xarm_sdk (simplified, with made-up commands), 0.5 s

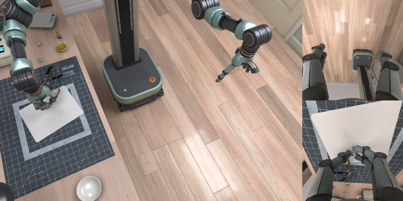R 397 -558 79, -8 1 -100, 14 -99 -2, 6, tips 0 -11 144, 12 12 146, -12 11 146. L 656 237 205, 0 0 -100, 0 -100 0, 126, tips 0 75 145, 12 -74 147, -12 -74 147. Camera 995 -355 1027, -40 22 -89, 42 91 4
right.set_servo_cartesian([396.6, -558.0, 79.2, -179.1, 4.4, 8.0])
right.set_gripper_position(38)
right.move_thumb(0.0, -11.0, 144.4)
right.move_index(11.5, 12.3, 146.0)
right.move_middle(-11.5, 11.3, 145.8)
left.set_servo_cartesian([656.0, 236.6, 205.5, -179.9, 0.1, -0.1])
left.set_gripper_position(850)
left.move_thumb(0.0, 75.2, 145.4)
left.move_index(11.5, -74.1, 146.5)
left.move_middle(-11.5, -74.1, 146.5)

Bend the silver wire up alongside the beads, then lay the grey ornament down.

right.set_servo_cartesian([396.0, -556.2, 81.5, -178.9, 4.4, 8.0])
right.set_gripper_position(0)
right.move_thumb(0.0, -0.5, 139.7)
right.move_index(11.5, 2.3, 142.0)
right.move_middle(-11.5, 3.8, 142.8)
left.set_servo_cartesian([656.0, 236.5, 205.4, -179.9, 0.1, 0.0])
